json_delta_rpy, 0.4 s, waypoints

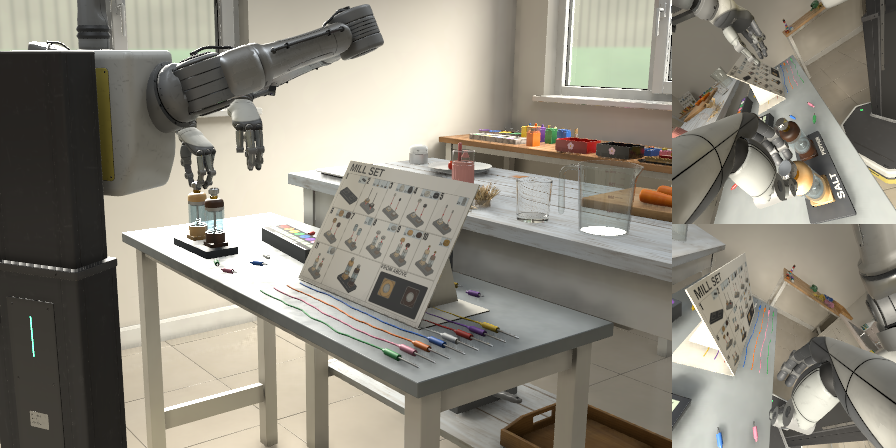R 367 -181 262, 0 0 -100, -79 -62 0, 38, tips 14 23 134, 25 78 135, 7 78 135, -11 43 71. L 529 84 171, 0 2 -100, 32 95 2, 27, tips 15 -29 133, 26 -72 135, 6 -73 135, -12 -46 60. Base. Camera -1281 -1116 529, 89 39 -22, 40 -92 0

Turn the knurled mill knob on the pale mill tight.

{"right": {"position": {"x": -0.2, "y": -0.7, "z": -0.1}, "thumb": {"thumb_x": -0.1, "thumb_y": -0.7, "thumb_z": -0.1}, "index": {"index_x": 0.2, "index_y": 0.2, "index_z": 0.0}, "ring": {"ring_x": 0.0, "ring_y": 0.7, "ring_z": -0.5}}, "left": {"position": {"x": -1.7, "y": -0.9, "z": -0.2}, "rotation": {"roll": -0.5, "pitch": -0.1, "yaw": 37.4}, "thumb": {"thumb_x": 0.0, "thumb_y": -1.7, "thumb_z": 0.0}, "index": {"index_x": 0.0, "index_y": 0.4, "index_z": 0.0}, "middle": {"middle_x": 0.0, "middle_y": -0.5, "middle_z": 0.0}, "ring": {"ring_x": 0.0, "ring_y": 1.0, "ring_z": 1.0}}, "base": {"forward": 0.0, "left": 0.1, "turn_left": 0.0}}
